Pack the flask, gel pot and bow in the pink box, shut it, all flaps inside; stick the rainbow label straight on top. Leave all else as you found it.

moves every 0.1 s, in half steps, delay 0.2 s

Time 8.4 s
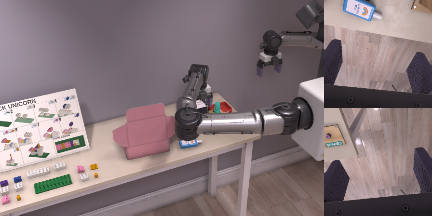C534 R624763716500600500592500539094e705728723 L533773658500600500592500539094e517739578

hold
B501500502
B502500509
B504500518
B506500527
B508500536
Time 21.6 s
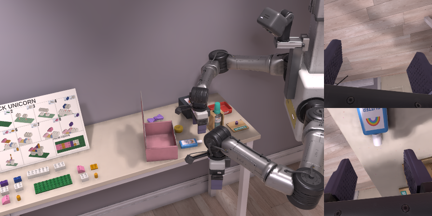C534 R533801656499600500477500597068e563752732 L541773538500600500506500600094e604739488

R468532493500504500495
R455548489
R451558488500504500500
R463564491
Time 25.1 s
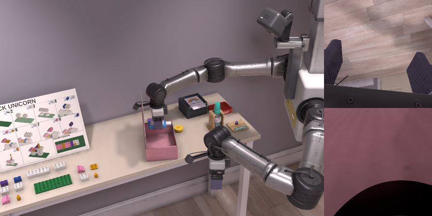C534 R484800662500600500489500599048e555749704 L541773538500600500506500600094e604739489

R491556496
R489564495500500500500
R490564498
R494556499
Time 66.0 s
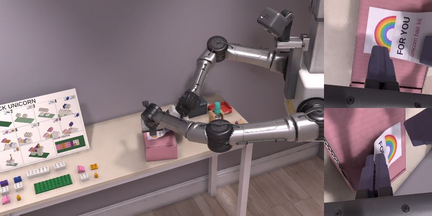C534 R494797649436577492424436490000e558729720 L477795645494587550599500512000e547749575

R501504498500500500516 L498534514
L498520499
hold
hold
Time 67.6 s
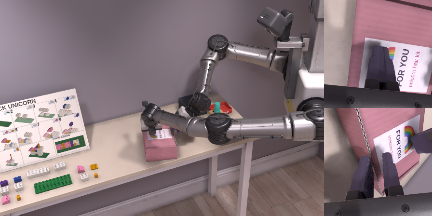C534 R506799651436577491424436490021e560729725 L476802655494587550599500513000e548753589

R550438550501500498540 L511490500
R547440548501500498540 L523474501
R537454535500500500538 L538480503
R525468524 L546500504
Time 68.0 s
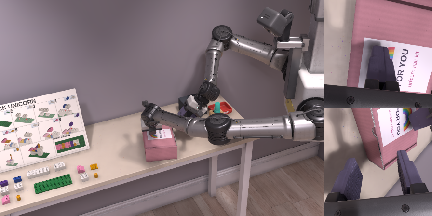C534 R517788660436577492424436490056e567720736 L477802655494587549599500513000e548753587

R512484512 L533522503
L514528502
L502520501
L502504501e502496496
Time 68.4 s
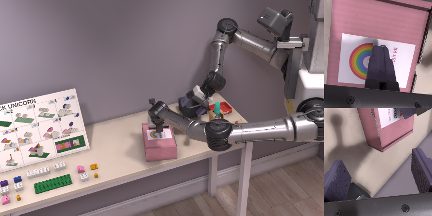C534 R523780666436576491424436490094e573716743 L485802656494587549599500513000e547754577

L511488500e499486487
L525474502e498478475
L539480506
L546502504
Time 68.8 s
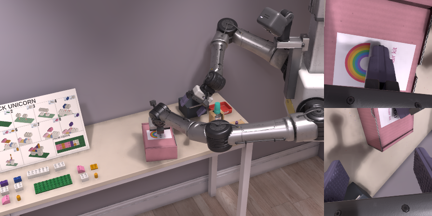C534 R522780666436576492424436490094e572716743 L486802656494587549599500513000e547753576

L533520503
L513528501
L502520501
hold
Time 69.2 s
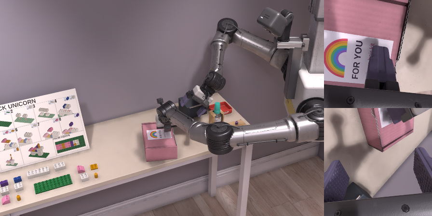C534 R523780666436577491424436490094e572716743 L494801657494587549599500513000e547751570

hold
hold
L501488498
L500466489500500500540
L497444471502500501540
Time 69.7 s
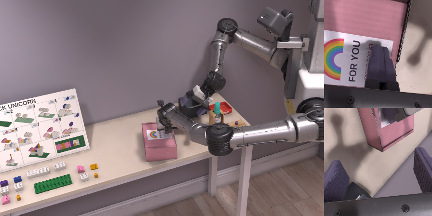C534 R522780666436576492424436490094e572716743 L494803657494587549599500513000e547752570

L496434448500500500540e502458449
L498434434500500500540
R500500500 L498438429500500500540
L497442431500500500540
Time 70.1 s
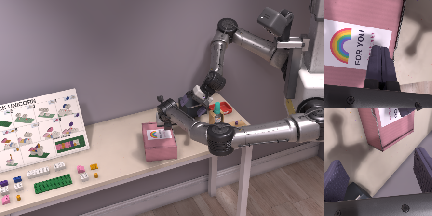C534 R522780666436576492424436490094e572716743 L494793651494587550599500513004e547747563

L497446436500500500540
L497460451500500500540
L499474467501500498540
L500488485501500498540
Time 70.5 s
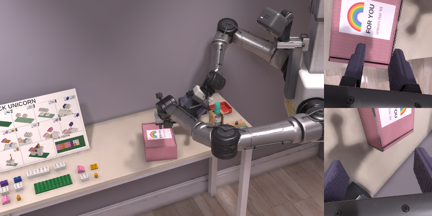C534 R523780666436576491424436490094e573716743 L494780636493587550599500513040e550741551

L500496496500500500536
hold
hold
hold
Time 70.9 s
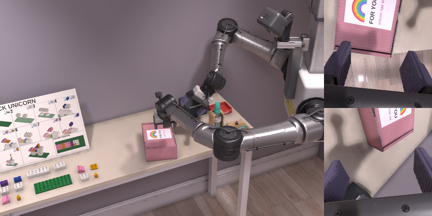C534 R523780666436576492424436490094e573716743 L493777631493586550599500513076e551739547

hold
hold
hold
hold
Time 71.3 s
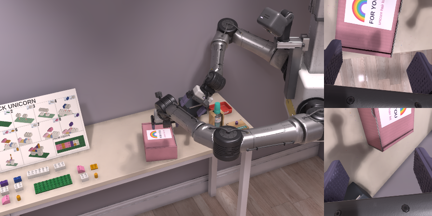C534 R522780666436576492424436490094e573716743 L493777631493586550599500513094e551739547

hold
hold
hold
hold
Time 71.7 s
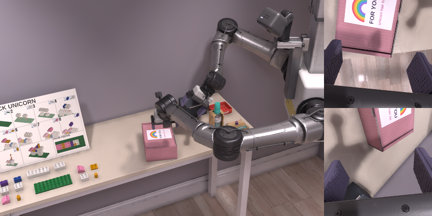C534 R522780666436577492424436490094e573716743 L493777631493586550599500513094e551739547

hold
hold
hold
hold
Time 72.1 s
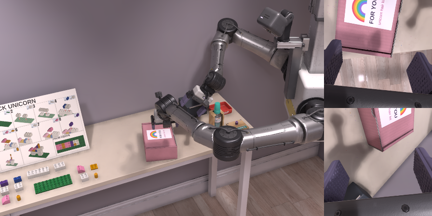C534 R522780666436577492424436490094e573716743 L493777631493586550599500513094e551739547

done
